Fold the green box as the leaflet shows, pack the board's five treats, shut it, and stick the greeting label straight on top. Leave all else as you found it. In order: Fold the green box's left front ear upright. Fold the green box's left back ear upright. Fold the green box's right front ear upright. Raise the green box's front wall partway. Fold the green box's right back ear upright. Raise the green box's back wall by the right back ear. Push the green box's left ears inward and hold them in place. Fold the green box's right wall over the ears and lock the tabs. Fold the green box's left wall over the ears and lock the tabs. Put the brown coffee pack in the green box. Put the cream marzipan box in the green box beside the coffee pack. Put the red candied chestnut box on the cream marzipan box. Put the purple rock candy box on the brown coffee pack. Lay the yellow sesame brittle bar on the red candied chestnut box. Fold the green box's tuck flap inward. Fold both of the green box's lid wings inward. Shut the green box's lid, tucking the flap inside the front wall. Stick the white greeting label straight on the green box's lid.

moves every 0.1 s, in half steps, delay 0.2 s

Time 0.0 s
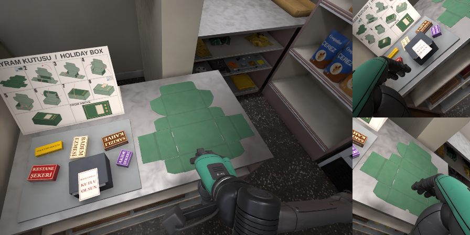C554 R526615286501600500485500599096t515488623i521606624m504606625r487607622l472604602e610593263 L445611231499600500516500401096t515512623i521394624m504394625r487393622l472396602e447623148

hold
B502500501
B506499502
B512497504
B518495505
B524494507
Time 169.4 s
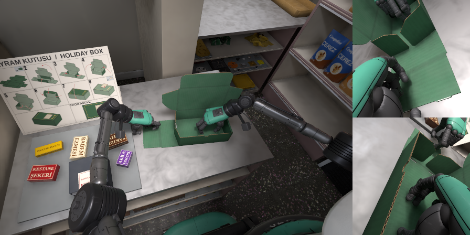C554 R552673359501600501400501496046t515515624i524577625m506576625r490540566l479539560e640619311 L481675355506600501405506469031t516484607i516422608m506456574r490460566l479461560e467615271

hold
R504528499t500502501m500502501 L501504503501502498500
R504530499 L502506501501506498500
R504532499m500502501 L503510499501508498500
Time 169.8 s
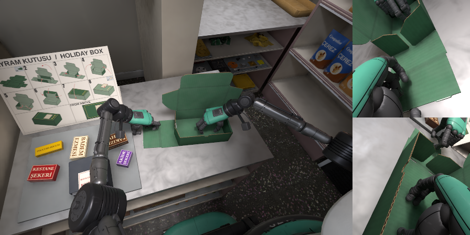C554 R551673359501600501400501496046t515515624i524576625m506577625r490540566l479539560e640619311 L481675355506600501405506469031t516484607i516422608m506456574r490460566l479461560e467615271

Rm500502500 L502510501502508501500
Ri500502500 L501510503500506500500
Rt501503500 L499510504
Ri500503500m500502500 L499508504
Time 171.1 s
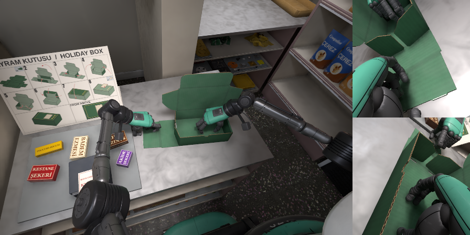C554 R551673359501600501400501495047t515516625i524576626m506578626r490540566l479539560e640619311 L481677355507600502403507475031t516485607i516422608m506456574r490460566l479461560e469615273

Rm500499500 L513508504500502500500
L517506506
L517504506
Ri500504500 L513498504
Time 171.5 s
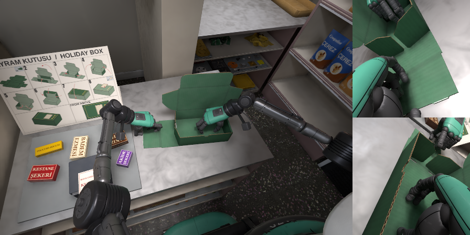C554 R552673359501600501400501495047t515516625i524577626m506578626r490540566l479539560e640619311 L483677355507600502403507476031t516485607i516422608m506456574r490460566l479461560e469615273

Rt501505499 L511490506
Ri500505500 L509482505t501497499
L511472506501500492500
Rt500507500i500506501 L511466504505500479500t501496498
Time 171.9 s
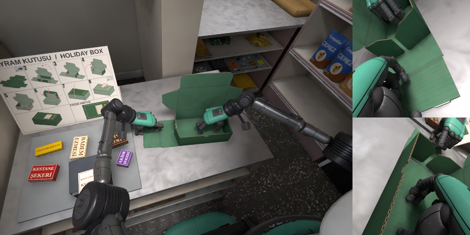C554 R551673359501600501400501495047t515515624i524576625m506577625r490540566l479539560e639619311 L484676355507600502403507476034t515487608i516422608m506456574r490460566l479461560e469615272

L515462505509500467500t502495498
R504532499 L519460506509500461500
L525464506508500458500t501495498
Rt500507500i500506501 L532470506508500458500
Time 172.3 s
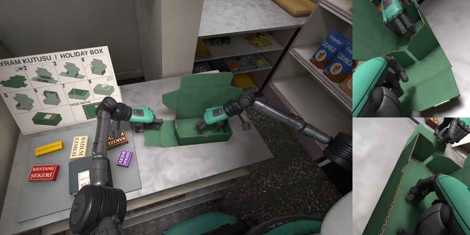C554 R551673359501600501400501495047t515515624i524576625m506578625r490540566l479539560e640619311 L485668355521597507406522476033t516486608i516422608m506456574r490460566l479461560e468615271

Rt500508500 L532478506509502461500
L529486508509502461500
L525492508510500459500
L519498506508500458500t501502500
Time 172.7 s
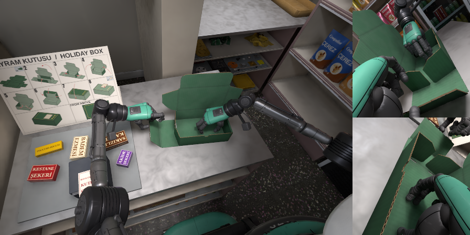C554 R552673359500600501400500496047t515516624i524577626m506578625r490540566l479539560e640619311 L491660356547588513415548479028t516481606i516422608m506456574r490460566l479461560e469616271

Rm499499500 L513504504506500470500t500503501
L515514507501500492500t500504501
Rm500499500 L515520507496500505500t500506501
Rm500499500
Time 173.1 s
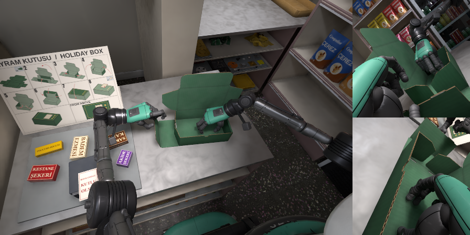C554 R552673359500600501400500496046t515517624i524578626m506578625r490540566l479539560e640619311 L495658356565574517428567482028t517481606i516422608m506456574r490460566l479461560e473616275

Rt500506500 L501504503499500502500t499503501
Rm500499500 Lt499502500
Lt499501500
hold
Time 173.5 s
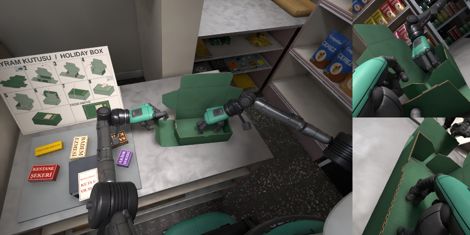C554 R552673359501600501400501496046t515517624i524578626m506577625r490540566l479539560e640619311 L496659357562577516426564481032t516486607i516422608m506456574r490460566l479461560e474618274

Ri500504500
Rm501500500 Lt500499500
Rt500505500 L499506508
Lt500499499
Ri499503500m500501500 L499506508
L498504506t500499499
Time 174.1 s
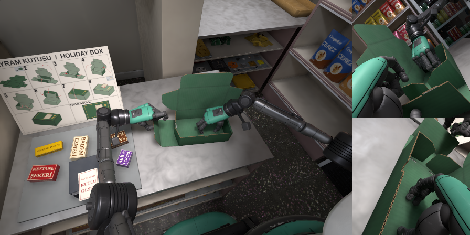C554 R552673359501600501400501496046t515517624i524578625m506576625r490540566l479539560e640619311 L496660357562576517426564481032t516485607i516422608m506456574r490460566l479461560e474617274

hold
hold
hold
L499504504499500502500
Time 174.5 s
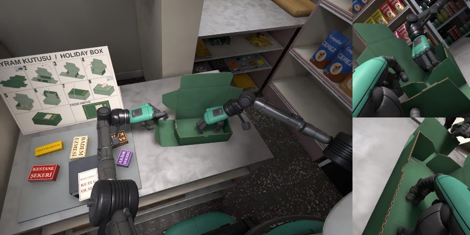C554 R552673359501600501400501496046t515517624i524578625m506577625r490540566l479539560e639619311 L496660357562576516426564481031t516484607i516422608m506456574r490460566l479461560e474617275

Ri500502501m500502500 L497506503499500508500i500505500
Rt499505500 L496508501501500515500
Rm500502501 L496508501502498520500i500505500
Rt499505500i499502501m500500501 L496508499502498520500i501505500
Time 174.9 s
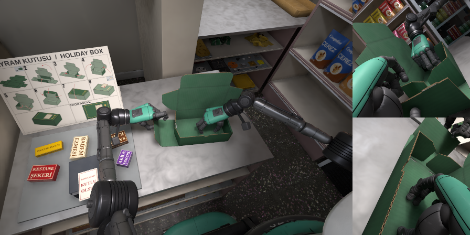C554 R552673359501600501400501496046t515517624i524578625m506577625r490540566l479539560e639619311 L496660357561578516424563481030t516484607i516422608m506456574r490460566l479461560e474617274

Rm500499500 L496508499500498519500i501505500
L496510501500498519500i501505500e480504478
Ri500502500 L496510501501498522500i500505500
L494510500501498522500i500505500
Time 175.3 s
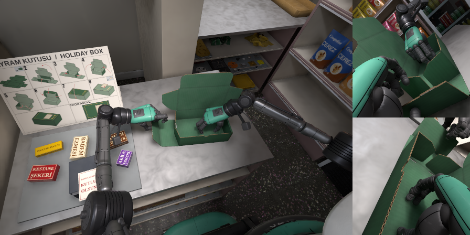C554 R552673359501600501400501496047t515516625i523577626m506578625r490540566l479539560e640619311 L495662356549585518417552481026t516484607i517430608m506456574r490460566l479461560e471620269

L494508498502498520500i500505500
L496508501502498520500i501505500
L496510499500498519500i501505500
L496510501500498519500i501505500
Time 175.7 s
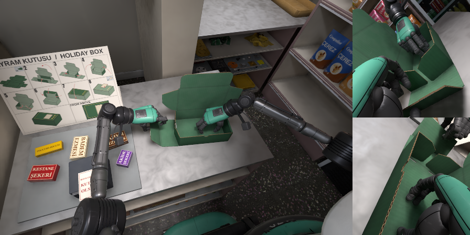C554 R552673359501600501400501496047t515516625i524578625m506577625r490540566l479539560e640619311 L493663356535591520410539481023t516484607i517435608m506456574r490460566l479461560e467621265

L496510501502498520500i500505500
L496510501502498520500i500505500
Li500505500
Li501505500
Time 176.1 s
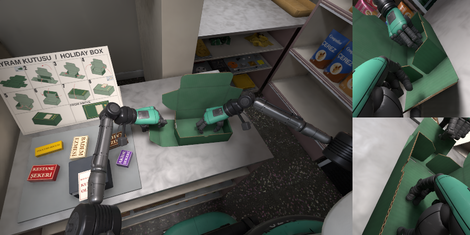C554 R552673359501600501400501496047t515516625i524578625m506577625r490540566l479539560e639619311 L492665355520596521405524480020t516484607i518442608m506456574r490460566l479461560e464621261

Lt500499500i500501500
Rt499506499 L499502504499500502500t500496499i500502498m500500499r500500499l500500499
Lt501493499i501505497m500500497r500500497l500500497
Lt501491498i502507496l501500497
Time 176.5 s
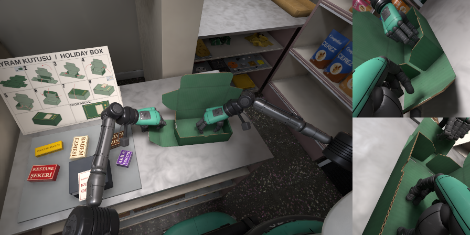C554 R552673359501600501400501496047t515516625i524578625m506577625r490540566l479539560e639619311 L491665355517596522405521479018t516484607i519446608m506456574r490460566l479461560e464621261

Ri500501501 L499504504m500500497r500500497
Lt501493499i501506498m500500497r500500497l501499497
Rm500500501 Lt501493499i500506498m500500497r500500497
Rt499507500 Lt501494499i501505498m500500497r500500497
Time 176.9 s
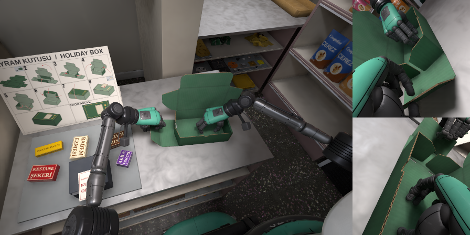C554 R552673359500600501400500496047t515516624i524577625m506577625r490540566l479539560e640619311 L491665355516596522404520479006t516475605i521452604m506456571r490460563l479461557e464621261

Lt501494498i501504498m500500497r500500497l500500498
Lm500500497l500500498
Rm500500499 Li501506497m500500497r500499498l500500498
Li501506497m500500497l500499498
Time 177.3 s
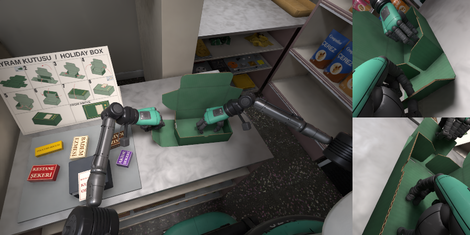C554 R552673359500600501400500496047t515516624i524577626m506577626r490540566l479539560e640619311 L491665355516596522404521479000t517469606i520455605m506456567r491460559l479460554e464621261

L501496504499500502500i501506496m500499498r499499499
Rt499507500 L506480502497500508500
Ri501502500m500500501 L514462503496500511500m500499499r499499499l500499499
L526452504494500513500
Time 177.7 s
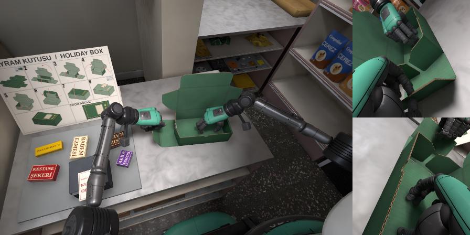C554 R552673359500600501400500496046t515516624i524577626m506577625r490540566l479539560e640619311 L492665354516596522404520479000t517468606i520454606m507456563r490459557l479459551e464621261

Rt498507500i500501500 L537450508495500515500
Rt498507500 L547454510495500515500t500497498i501507495r500498499
L554460510497500514500
L558470511497500514500
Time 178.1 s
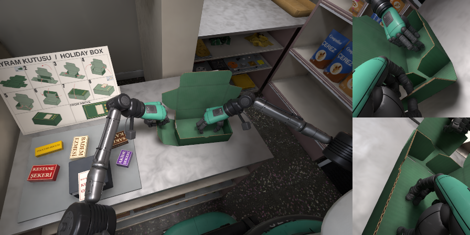C554 R552673359501600501400501496046t516516624i524578625m506577625r490540566l479539560e640619311 L496656355507598519403511479000t517468606i520454606m506455563r490458556l478458551e463618263

L556478510496500513500t500496498
L554486510496500511500
L541494510497500508500
L523500506499500504500
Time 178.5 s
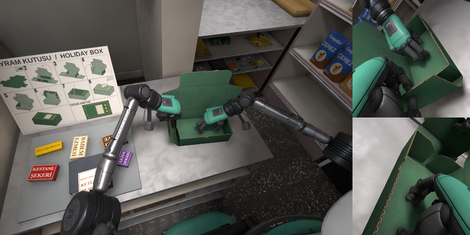C554 R552673359501600501400501496046t515516625i524578625m506577625r490540566l479539560e640619311 L508649357496599516402499479000t517467606i520454606m507455563r490457556l478458550e466616269

Ri499500500
hold
hold
Rt498507499 L501502504t501499500i501505497
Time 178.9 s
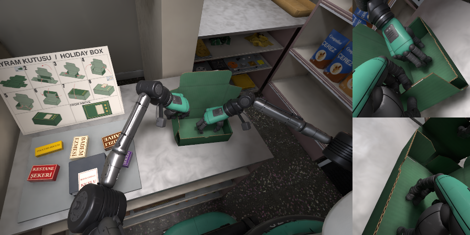C554 R552673359501600501400501496046t515516625i524578625m506577625r490540566l479539560e639619311 L512648357493598516402496478000t517466607i520453607m507455563r490457556l478458550e467615271

Lt500499500i500501500
L499500504t500501500i500499500
Rm500501500 L499500504t500502499i500498500
L499496504t500503500i500498500
L499490504501500498500t500503500i500498501
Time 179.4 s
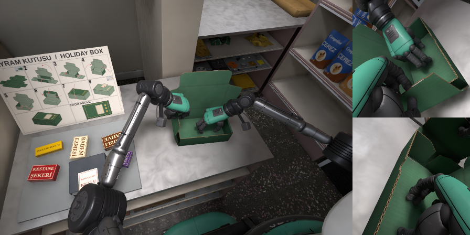C554 R552673359501600501400501496046t515516624i524578625m506577625r490540566l479539560e640619311 L512648357493598516402497479000t517467607i520452608m507455562r490457556l478458550e467615271

L503470503502498488500t500507501i499489501m500501504r500501502l500501501
L499452502504498476500t500511500i498481500m500501506r500502506l501502505
Rt498508500 L455452496506500468500t499513501i497479499r500501504l500502504
L401470486506502468500t498513507i497480499m500500506r500503504l501501506
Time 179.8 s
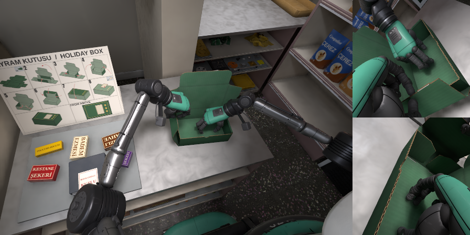C554 R552673359501600501400501496047t515516624i524578625m506578625r490540566l479539560e640619311 L513643357498598517403502478008t517473607i519445608m507456565r490457557l478459551e466615270

Ri499499500 L371496482505502472500t498509506m500500506r500502504
L369520482505502479500t499505502l501500504
L375540482504502487500t500500497l500500502e472496463
Rt498507499 L380550481505502491500t501498496r500500502e477492473
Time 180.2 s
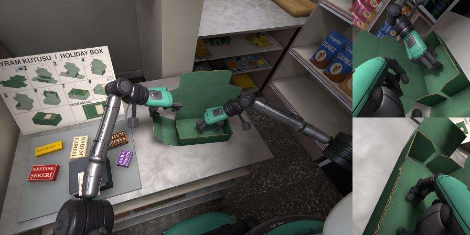C554 R552673359501600501400501496046t515517624i523578625m506578625r490540566l479539560e640619311 L498637354517596522404521479032t515487613i516423607m507456571r490460562l479461557e461616263

L382554482504502495500t501497495e484490484
Ri500499501m501500501 L390552482502502494500t501498497r500499501e491490497
L427534490501502496500r500499501
Ri500499501 L473516499
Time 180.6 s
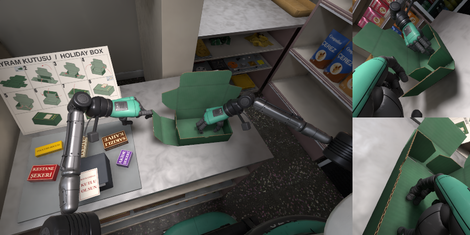C554 R552673359501600501400501496047t515516624i523578625m506578625r490540566l479539560e639618311 L474646349525594525406530482032t516486609i516421607m507456574r490461565l478461559e456615257

hold
Rt498508500
hold
Rt498508500 Lt500501504i500497506m499501505
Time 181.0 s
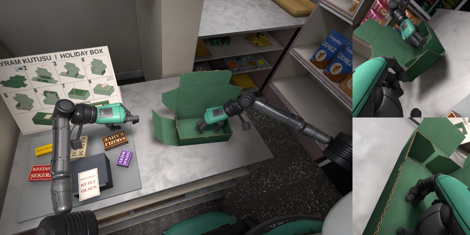C554 R552673359500600501400500496046t515516624i524577626m507577626r490540566l479539560e640619311 L465650347527593526407532483031t516485607i516421607m507456574r490460566l478461559e455614257

Ri500499500 Lt503508512i501488514m499499521
Lt499517516i504478516m498478542
Lt499523512i505478510m500445545
Ri499499499m499501499 Lt498519504i505490504m501446529
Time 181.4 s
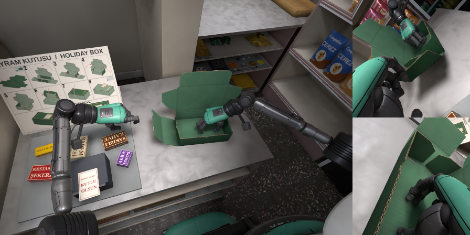C554 R552673359500600501400500496046t515516625i524577626m507577626r490540566l479539560e640619311 L465650347527593526407531483040t518489616i516413618m506457588r490460566l478461559e455614257

Rt498508499 Li504499501m502459509
Lt499504499i503499500m501482500
hold
hold
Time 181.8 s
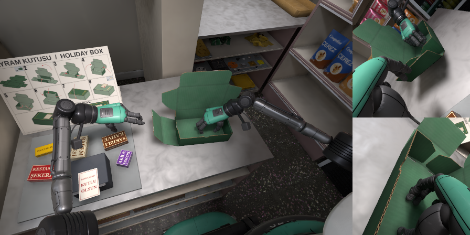C554 R552673359501600501400501496046t515516624i523578625m506578625r490540566l479539560e639619311 L465650347527593526407531483096t516511623i522397625m506402626r490460566l478461559e455614257

Rm500499501 L507526504503498505500t500490502i500507501m500506500
Ri500498501 L519548506506498508500t500484502i500512501m500512500
L544552508508498501500t500485501i500512501
L563536513511498491500t500490500i500510500m500511500
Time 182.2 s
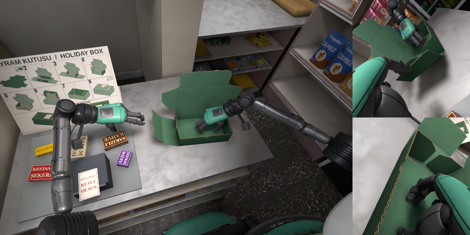C554 R552673359501600501400501496047t515516624i523578625m506578625r490540566l479539560e639619311 L466653347524593527406529483094t515507624i523400626m506397626r490460566l478461559e456616255

Rm501500500 L578516513512496483500t500492499i500510499m500511499
L583496515512496477500t500490500i500510500m500511500
L586484514513496473500t500495500i500504500m500510500
L583480515514496471500t500496500i500505500m500505500
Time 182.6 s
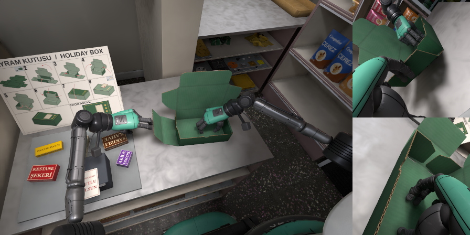C554 R552673359501600501400501496046t515516624i524577625m506577625r490540566l479539560e640619311 L477658349528590534408535483067t515494625i523412626m506411626r490460566l478461559e459622253

Rt499509499 L583484515510496470500i500502500m500501500e528530491
L583488515506498470500t501489499i500507500m500504499r500500498l500500499
L581500516504500474500t501479497i500510499m500510498r500500497l501500497
Rm499500500 L573508516503500478500t501480497i500510499m500511498r500500497
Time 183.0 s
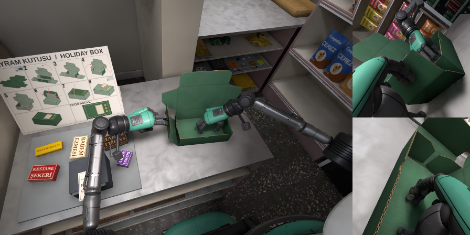C554 R552673359501600501400501496046t515516624i524577626m507577625r490540566l479539560e640619311 L495654351544579542417554485053t515487625i523420625m506419625r490460566l478461559e465628250

L561520514503500484500t499508501i501496500m500497501r500500502l500500501
Rt499509500 L547526511502500488500t499516502i501491501r500500502
L533530509i501489501r500500502
L521528507i500493500r500500501l500500501
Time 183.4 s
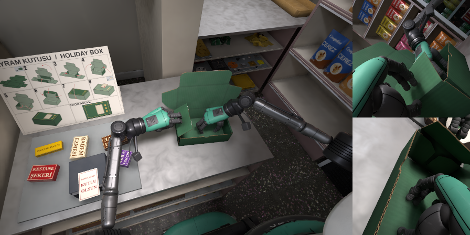C554 R552673359500600501400500496046t515516624i524577626m506577625r490540566l479539560e640619311 L511654354555570545426566486027t516470623i523428625m506428624r490460564l479461557e473634251

R503534499 L511524506499500504500
L503518505497500508500
L499512504497500514500i500501500
Rt500509499 L496508505497500516500i500502500
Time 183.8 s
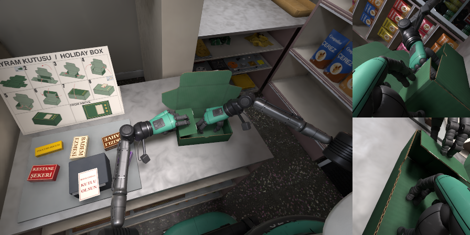C554 R552673359501600501400501496046t515516625i524577626m506577625r490540566l479539560e639619311 L516659354557569545428568487052t515486624i524417625m506421625r490460566l478461559e476635252

L496504505498500512500i500503500
Ri500499500 Li500504500
L499504504i500504500
Li500504500
